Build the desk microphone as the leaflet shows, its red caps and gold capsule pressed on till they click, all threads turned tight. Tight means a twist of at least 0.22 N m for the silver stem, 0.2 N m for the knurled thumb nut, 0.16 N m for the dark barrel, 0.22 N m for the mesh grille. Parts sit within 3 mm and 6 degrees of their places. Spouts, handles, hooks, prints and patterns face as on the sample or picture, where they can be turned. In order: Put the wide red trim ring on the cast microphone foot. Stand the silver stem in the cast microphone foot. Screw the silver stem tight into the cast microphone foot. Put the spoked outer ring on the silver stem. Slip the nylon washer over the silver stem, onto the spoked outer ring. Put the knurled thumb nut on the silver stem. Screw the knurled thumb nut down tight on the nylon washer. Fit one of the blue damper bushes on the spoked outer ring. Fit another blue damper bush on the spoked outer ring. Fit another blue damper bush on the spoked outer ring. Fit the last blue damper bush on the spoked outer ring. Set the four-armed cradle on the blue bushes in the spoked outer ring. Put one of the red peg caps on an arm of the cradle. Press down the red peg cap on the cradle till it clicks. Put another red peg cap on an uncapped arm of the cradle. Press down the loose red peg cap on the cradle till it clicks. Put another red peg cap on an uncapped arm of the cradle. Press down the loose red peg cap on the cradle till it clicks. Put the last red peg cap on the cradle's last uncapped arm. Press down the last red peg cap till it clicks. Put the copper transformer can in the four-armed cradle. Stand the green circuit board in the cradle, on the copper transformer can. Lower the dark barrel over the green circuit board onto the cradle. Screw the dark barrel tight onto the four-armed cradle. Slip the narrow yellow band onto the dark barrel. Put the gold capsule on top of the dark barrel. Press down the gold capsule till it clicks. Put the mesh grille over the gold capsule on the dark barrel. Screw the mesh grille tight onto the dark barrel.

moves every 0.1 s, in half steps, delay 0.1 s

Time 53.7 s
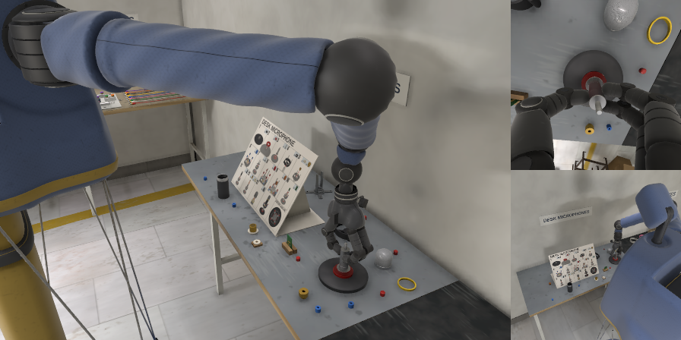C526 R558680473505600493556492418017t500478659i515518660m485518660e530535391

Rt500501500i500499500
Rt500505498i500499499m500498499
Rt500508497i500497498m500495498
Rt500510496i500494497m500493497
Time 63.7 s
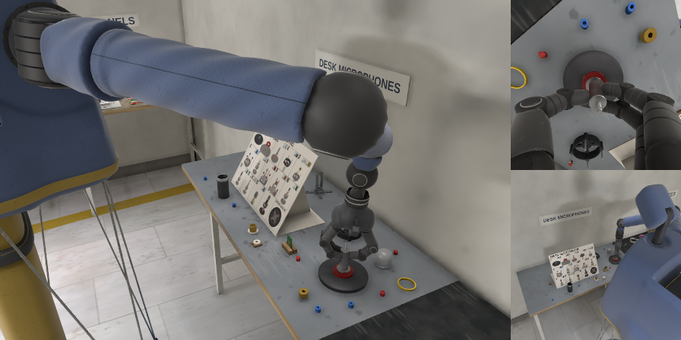C526 R558681473493600502405492531014t500480658i515516659m485516660e525545383

R497496501500600500500
R497496501500598500500
R497496501498598499500
R497496501498600499500e490508486
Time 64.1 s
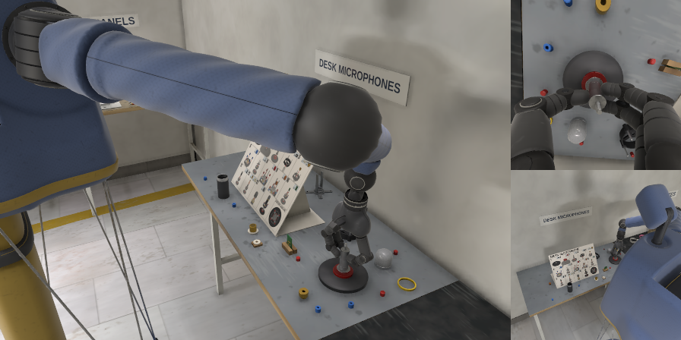C526 R558681473496600507450492586014t500480658i515516659m485516660e522547378

R497496501498598499500
R497496501500596500500
R497496501500596500500e496506494
R496496500498596499500
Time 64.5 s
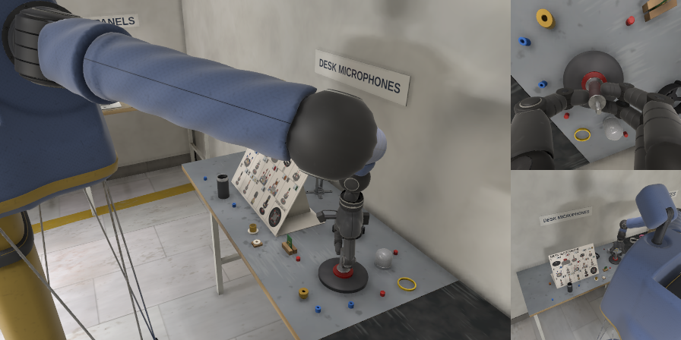C526 R558681473501600508518492598014t500479658i515516659m485516660e520549375

R497496503498594499500
R497496503498594499500
R497496503500596500500e505508510
R497496503500596500500
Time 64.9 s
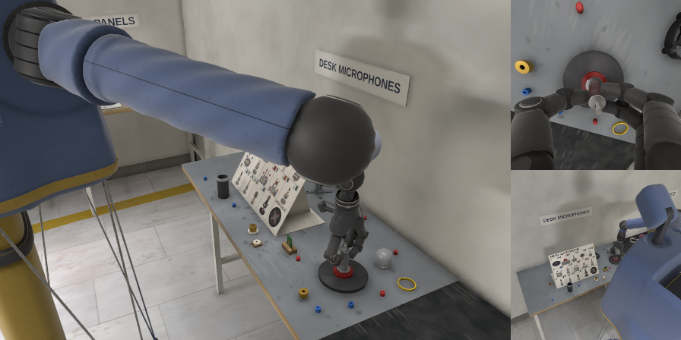C526 R558681473506600505577492564014t500479658i515516659m485516660e520550375

R497496503498592499500
R497496503498584499500
R497496503500556500500
R497496501500524500500
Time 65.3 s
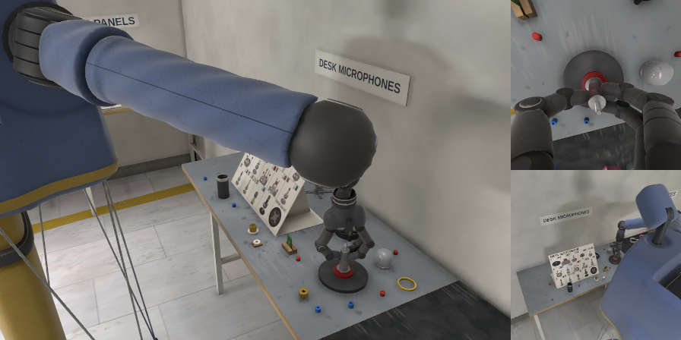C526 R558681473508600500600492503014t500479658i515516659m485516660e521553378

hold
hold
R497496501500496500500t500506497i500496498m500495498
R497496501500486500500t500503499i500498499m500498499
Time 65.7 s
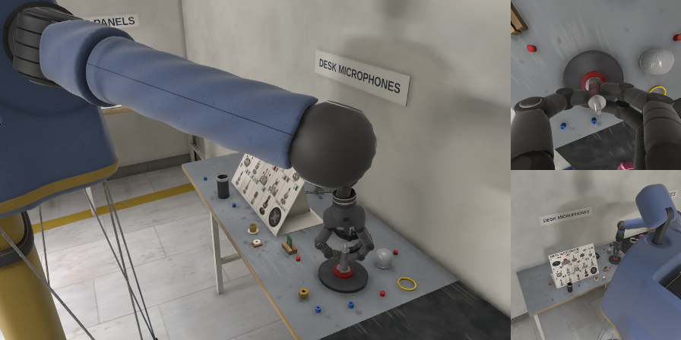C526 R558681473508600500599492492014t500479658i515516659m485516660e522553378

R497496501499460502500t500499500i500501500m500501500e500492496
R497496501499432502500t500498500i500502500m500502500
R498496499500414500500t500497500i500503500m500503500
R499496497500408500500t500497500i500504500m500503500e494490487
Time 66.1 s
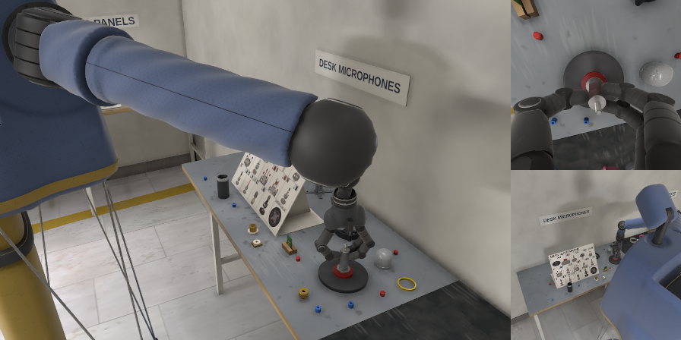C526 R558681473507600501598492519017t500478658i515517659m485517660e521552377

R499496497502406501500i500503500m500503500
R498498499502406501500t500499500i500503500m500503500
R498498499500406500500t500501500e501490498
R498496499500406500500
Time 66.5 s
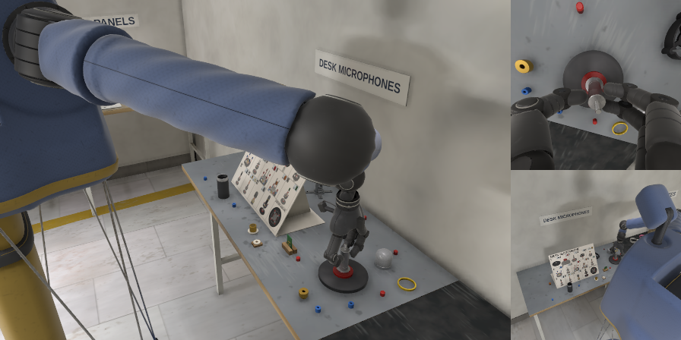C526 R558681473505600506564492576023t500475658i515521660m485521660e520550375

R499494502500406500500m500501500
R497496501502406501500
R497496501502404501500e508490512
R498498499500402500500t500500501
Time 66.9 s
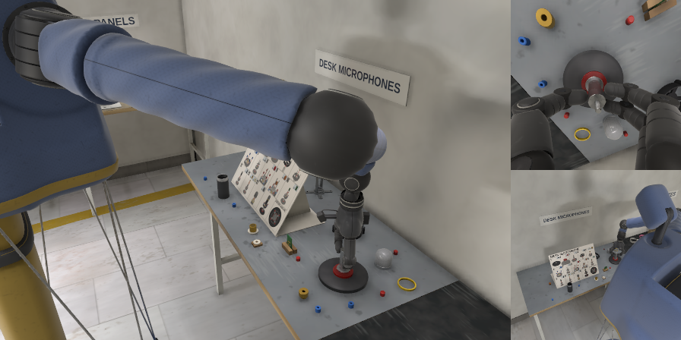C526 R558680473500600508501492600023t500476658i515522660m485522660e521548376

R499496502501402498500
R499498502500402500500
R500496500500400500500e514494525
R499496502500398500500
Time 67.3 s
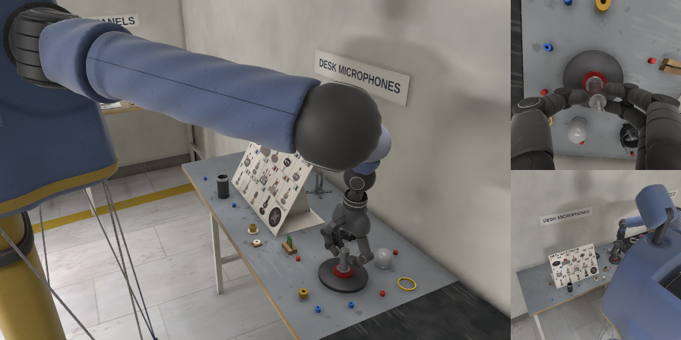C526 R558681473495600506436492576024t500476659i515522660m485522660e523546379

R499496504500398500500
R497498503500398500500e517490530
R497496501500398500500
R497496501500398500500
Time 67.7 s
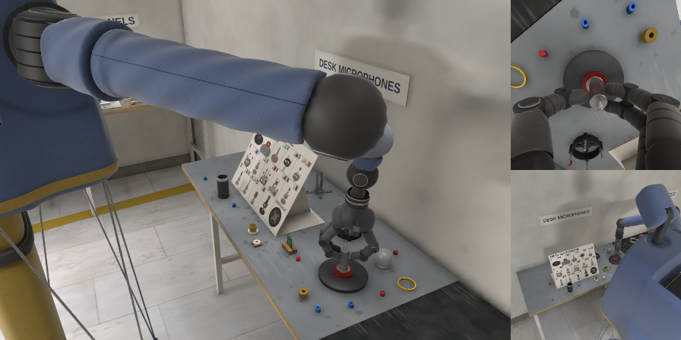C526 R558681473492600501401492512024t500476659i515522660m485522660e526544384

R496496500500398500500e514488526
R496496500500396500500
R497496503500394500500
R497498503500394500500e509490521
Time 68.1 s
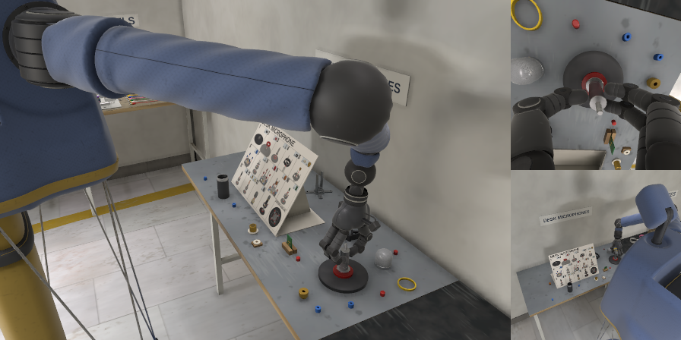C526 R558681473493600496419492442024t500476659i515522660m485522660e529541389

R496496500500396500500
R496494500503398499500e505482508
R496498500502398501500
R496496500500400500500
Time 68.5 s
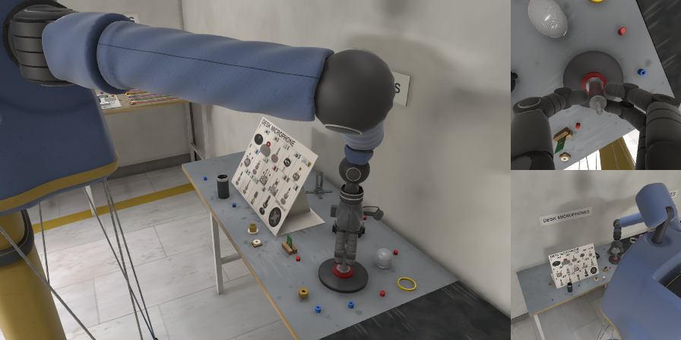C526 R558681473498600492482492402024t500476659i515522660m485522660e530538392

R495494502500406500500t500503499i500499500m500498500
R494498500500418500500t500504500i500497501m500497500
R496498499500450500500t500505500i500496501m500495500
R498496499t500499500i500495500m500495500
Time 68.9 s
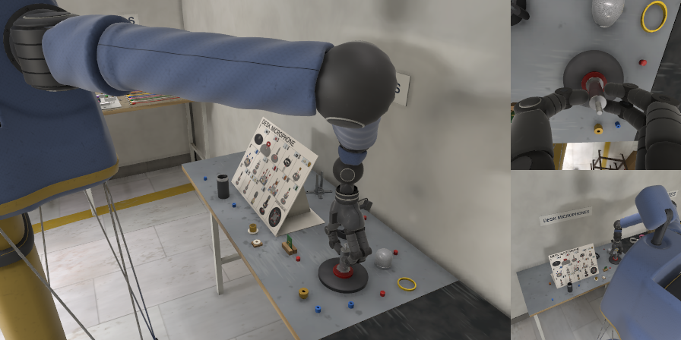C526 R558681473503600493547492412020t500478658i515521660m485521660e530536392

Ri500495500m500495500
Ri500495500m500500499
Ri500495500m500501500
Rt500502499i500499499m500498499
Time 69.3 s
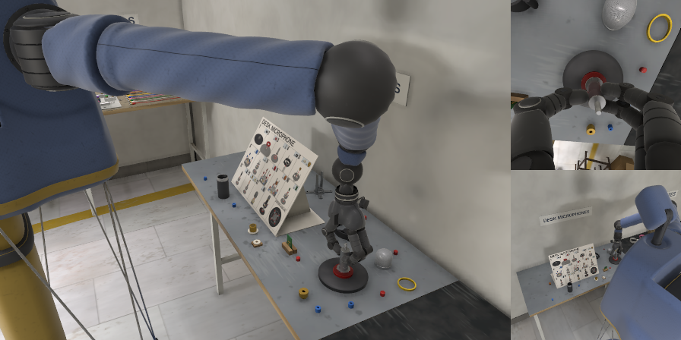C526 R558681473504600493554492416017t500477659i515516660m485517660e530536391

Rt500505498i500498498m500495499
R497496501500506500500m500496499
R497496501500534500500t500505498i500497498m500496499e501502503
R497496501501564498500t500505498m500496498
